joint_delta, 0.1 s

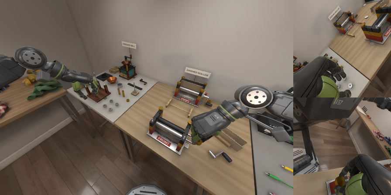R joints 100 70 -96 127 125 -69 -56, 295 -180 164, -1 0 -100, -31 95 0, 10, tips 14 30 124, 16 64 125, 7 45 63, -10 42 56, -22 41 51. L joints 107 75 -92 104 111 -68 -21, 451 306 231, -1 0 -100, -64 77 0, 30, tips 15 -24 125, 21 -69 126, 4 -69 126, -13 -69 122, -27 -71 109. Torso joints 434. Base. Camera 105 7 550, 74 6 -67, 8 -100 0

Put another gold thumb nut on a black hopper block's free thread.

R514417519470487535596490t502512497i501490497m500500500r500499500l501499501 Lt500500500i500499500m500500500r500501500l500500500
